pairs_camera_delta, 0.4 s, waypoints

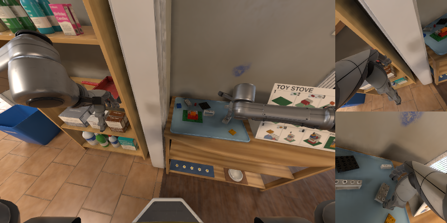R 374 9 668, 0 71 71, 68 -52 51, 76, tips 11 5 134, 25 97 135, 7 97 135, -11 43 71. L -225 17 439, 0 70 71, 0 71 -70, 104, tips 9 10 133, 25 -112 135, 6 -113 135, -11 -113 131. Base. Camera 554, 0 -70 -71

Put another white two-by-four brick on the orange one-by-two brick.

R: position x=-1 y=+30 z=+32 rotation rx=+0.2 ry=+0.5 rz=+0.5 grip=-1 thumb thumb_x=+0 thumb_y=+0 thumb_z=+0 index index_x=+0 index_y=+0 index_z=+1 middle middle_x=+0 middle_y=+0 middle_z=+1 ring ring_x=+0 ring_y=+0 ring_z=+0 | L: position x=+0 y=+0 z=+0 | base forward=+0 left=+0 turn_left=+0.0
